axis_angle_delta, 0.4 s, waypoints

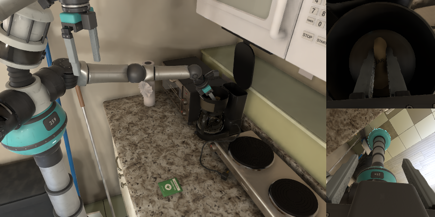R 278 1 627, 0 0 -100, 0 -100 0, 80. L 566 586 209, 46 35 -82, 59 -80 -1, 17. Camera 676 -497 907, -28 77 -58, 94 34 0

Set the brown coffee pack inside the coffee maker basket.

right position: 0.0 0.0 0.0
left position: 0.1 0.0 -0.3; rotation: 0.01 -0.80 -0.60 0.1; gripper: 5.7
